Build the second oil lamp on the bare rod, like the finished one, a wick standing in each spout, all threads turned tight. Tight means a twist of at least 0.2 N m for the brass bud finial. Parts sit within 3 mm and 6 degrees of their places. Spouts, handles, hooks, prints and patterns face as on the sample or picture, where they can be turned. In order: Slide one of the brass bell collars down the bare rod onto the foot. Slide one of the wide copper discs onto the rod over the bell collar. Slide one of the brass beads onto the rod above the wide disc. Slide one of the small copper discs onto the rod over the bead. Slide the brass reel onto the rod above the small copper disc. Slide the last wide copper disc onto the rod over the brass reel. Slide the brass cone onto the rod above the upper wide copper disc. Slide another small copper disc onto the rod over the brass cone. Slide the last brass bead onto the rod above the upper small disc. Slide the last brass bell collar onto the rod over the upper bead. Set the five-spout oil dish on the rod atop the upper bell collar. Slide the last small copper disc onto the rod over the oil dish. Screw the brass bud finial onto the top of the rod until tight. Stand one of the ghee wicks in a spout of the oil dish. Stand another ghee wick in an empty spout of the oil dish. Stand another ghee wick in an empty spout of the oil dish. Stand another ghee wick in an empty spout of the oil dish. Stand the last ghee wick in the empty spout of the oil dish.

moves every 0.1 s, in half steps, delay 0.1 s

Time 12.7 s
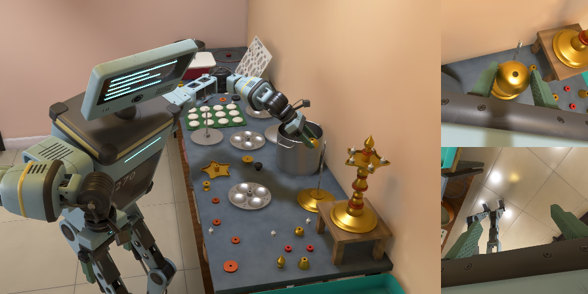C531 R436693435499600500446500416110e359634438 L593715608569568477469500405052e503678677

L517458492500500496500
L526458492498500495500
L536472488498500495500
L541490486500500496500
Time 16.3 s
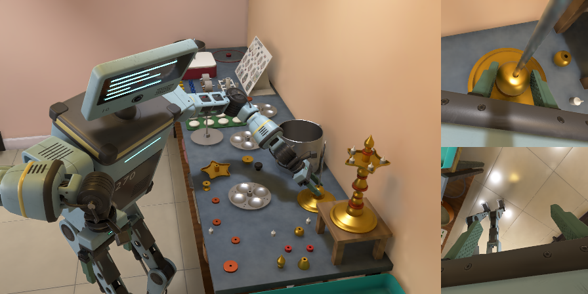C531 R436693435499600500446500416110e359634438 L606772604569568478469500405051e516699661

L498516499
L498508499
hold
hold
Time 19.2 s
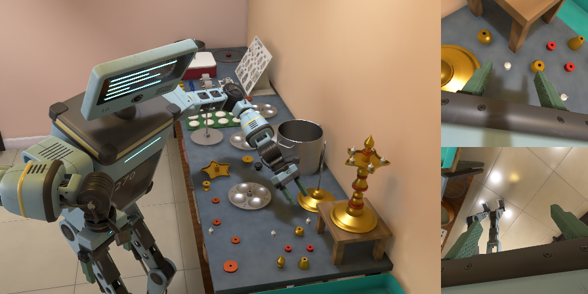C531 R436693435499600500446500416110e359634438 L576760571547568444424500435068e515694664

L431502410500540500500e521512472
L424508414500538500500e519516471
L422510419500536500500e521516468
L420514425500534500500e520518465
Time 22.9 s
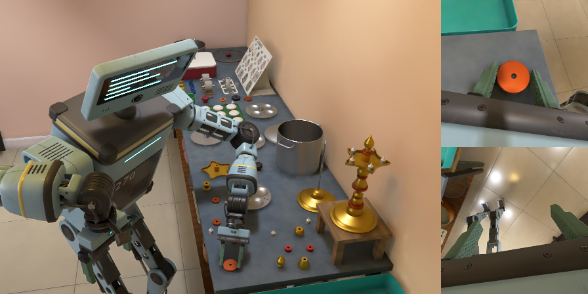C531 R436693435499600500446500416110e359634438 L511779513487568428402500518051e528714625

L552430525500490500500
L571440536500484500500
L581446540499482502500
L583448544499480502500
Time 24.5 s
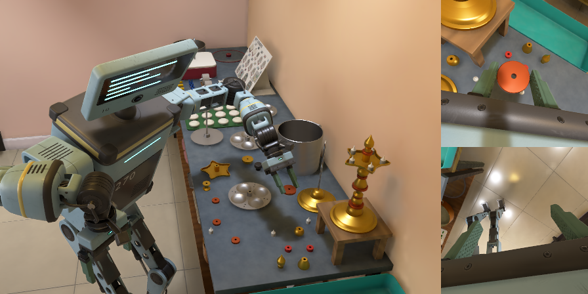C531 R436693435499600500446500416110e359634438 L568733565542569441419500442051e513685668

L550458584501464498500
L550458585500464500500
L550456585500464500500
L550456585500464500500
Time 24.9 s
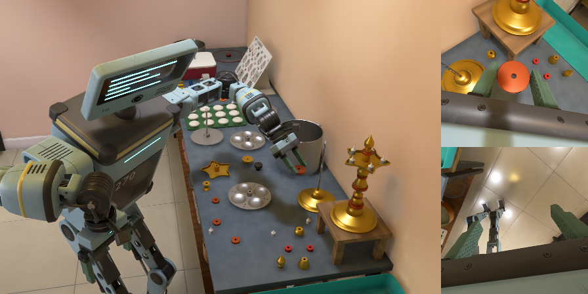C531 R436693435499600500446500416110e359634438 L579724583557569454438500422051e506681674

L550458584500464500500
L547458582500464500500
L539464570501468498500
L529472552501476498500
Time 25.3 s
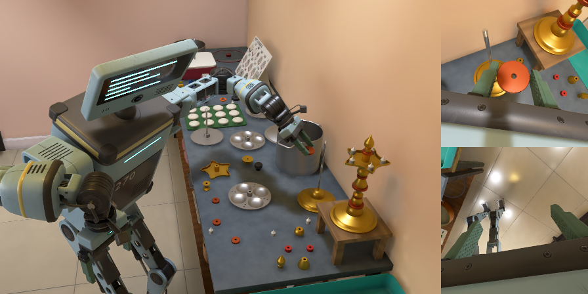C531 R436693435499600500446500416110e359634438 L589716599566569469458500409051e504679676

L517484531500486500500
hold
hold
hold
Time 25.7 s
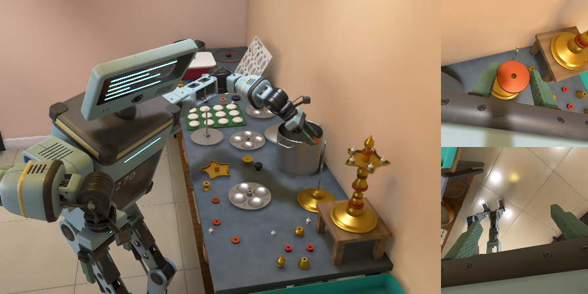C531 R436693435499600500446500416110e359634438 L593712607569569478469500405051e503679677

L500500500
L502498501
L507482499499500497500
L518468495498500495500
L535472489498500495500
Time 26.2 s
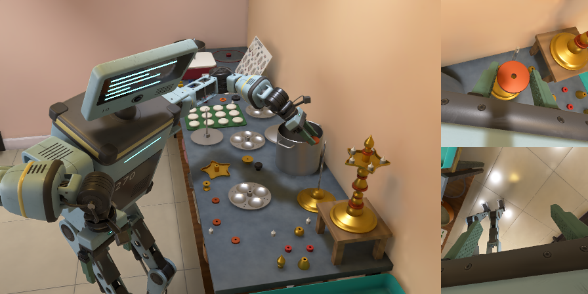C531 R436693435499600500446500416110e359634438 L594710607570568477469500405051e503679676

L548484486498500495500
L546496485498500495500
L536500488500500496500
L518504493
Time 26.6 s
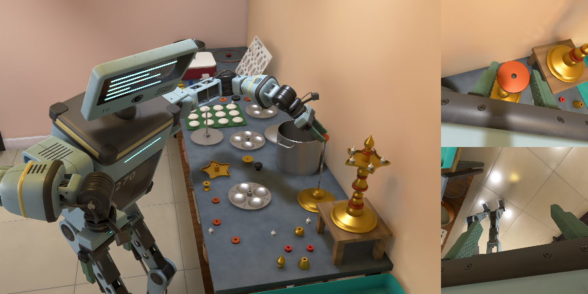C531 R436693435499600500446500416110e359634438 L604707604572565476469500405051e510681671

L504506500
L499510502
L497512501
L498512499
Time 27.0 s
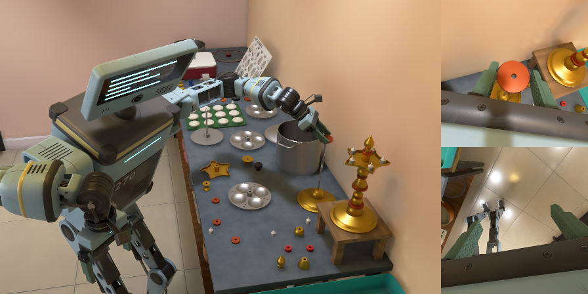C531 R436693435499600500446500416110e359634438 L605708604573564477469500405051e510681671

L498510499
L497510501
L497512501
L497514501
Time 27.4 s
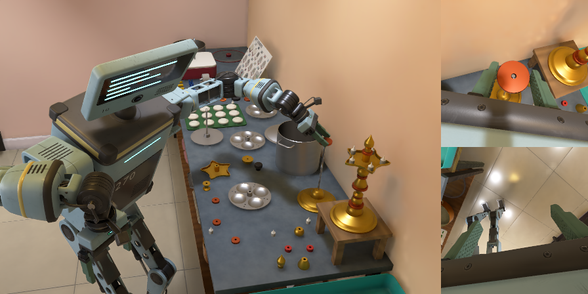C531 R436693435499600500446500416110e359634438 L605710604573564477469500405051e510681671

L497512501
L497508501
hold
hold
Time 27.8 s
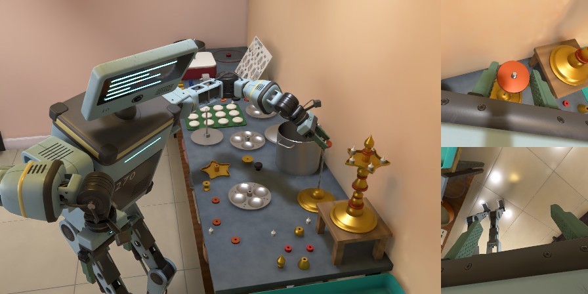C531 R436693435499600500446500416110e359634438 L605713604573564476469500405051e510682671

hold
L500512500502500505500
L501526498504500511500
L503534499503500508500
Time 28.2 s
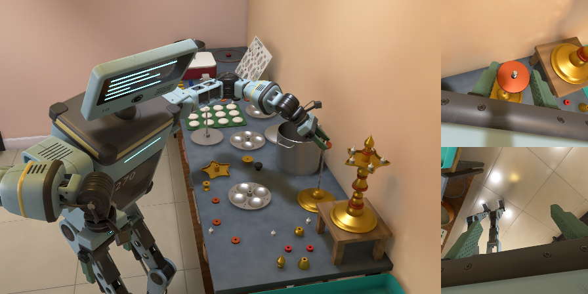C531 R436693435499600500446500416110e359634438 L605716604570567477469500405051e511682670

L500538500
L499554502
L500574500
L500588500
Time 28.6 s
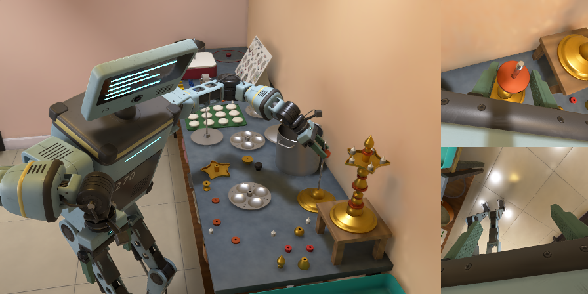C531 R436693435499600500446500416110e359634438 L605726604570568478469501405051e511684669

L500594500
L498596499
L497594501
L497592501
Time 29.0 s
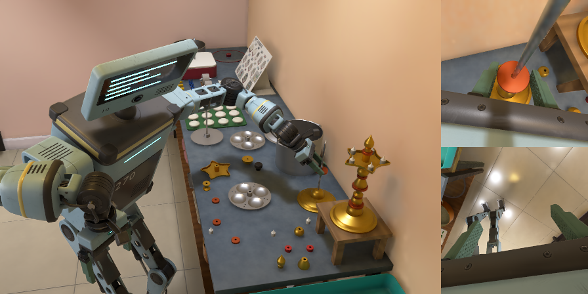C531 R436693435499600500446500416110e359634438 L605750604570568478469500405051e513690667

L500586500
L500570500
L499552502e508512488
L497532501e506506492
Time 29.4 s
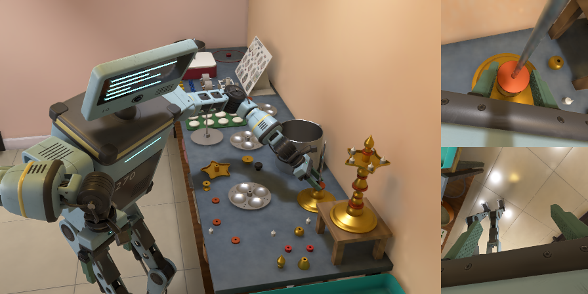C531 R436693435499600500446500416110e359634438 L605766604570568478469500405051e515695663

L498518499
L500510500
hold
hold
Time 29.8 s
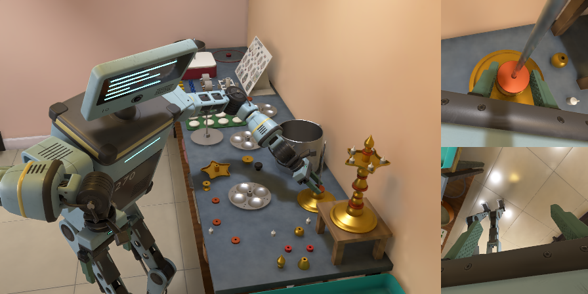C531 R436693435500600500446500416110e359634438 L605768604570568477470500405051e516696663

L499506502501502503500
hold
L499506502502500501500
hold
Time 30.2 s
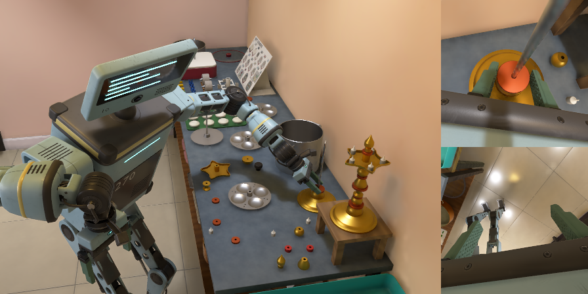C531 R436693435499600500446500416110e359634438 L605768604570568477469500405051e516696663

hold
L500500500500500500500
hold
hold
hold
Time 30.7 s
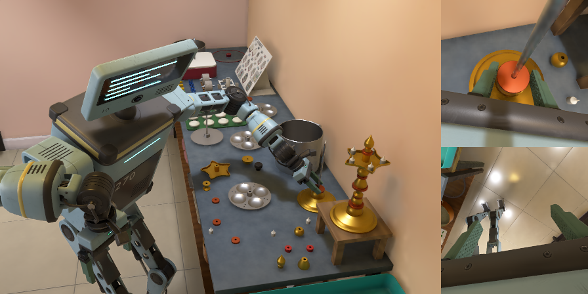C531 R436693435499600500446500416110e359634438 L605768604570568477469500405051e516696663

L500500500500500500515
hold
hold
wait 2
L487490505502500501500
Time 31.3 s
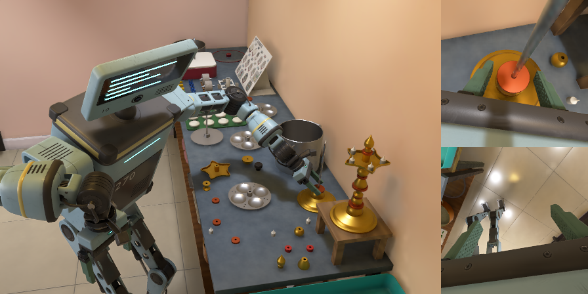C531 R436693435499600500446500416110e359634438 L605768604570568477469500405066e516696663

L469476510502500501489
L448458514500504500500
L436446511500508500500
L437456494499518502500
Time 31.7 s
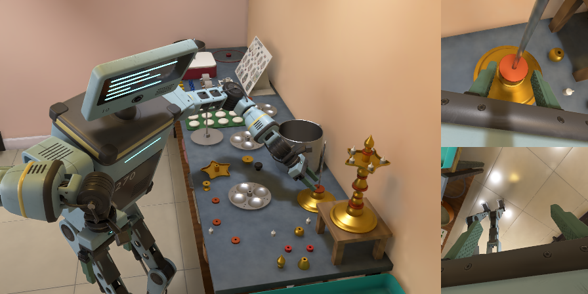C531 R436693435499600500446500416110e359634438 L599763605569568477468500405055e512692668

L445478471499528502500
L468506444500526500500
L490526419500518500500
L505538404500512500500
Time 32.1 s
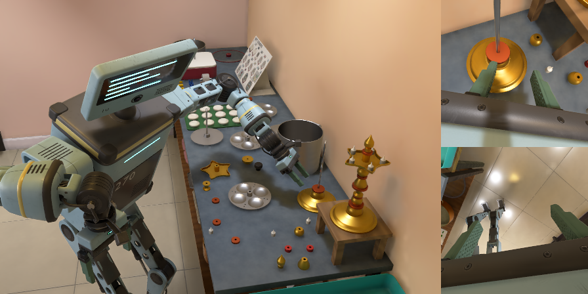C531 R436693435499600500446500416110e359634438 L587758597564568465451500413055e510689670

L514540404500506500500
L528538423500504500500e543544438
L544534445e537532442
L556528468
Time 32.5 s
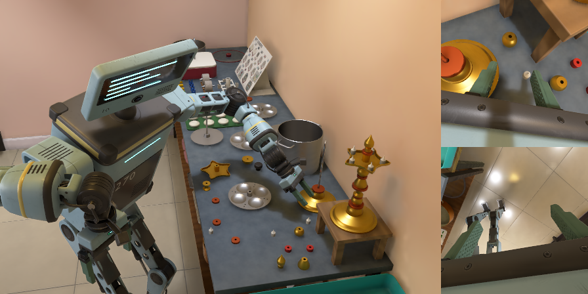C531 R436693435499600500446500416110e359634438 L591766580562568462447500415055e517698660

L560528483
L555520489
L543516491
L528508495
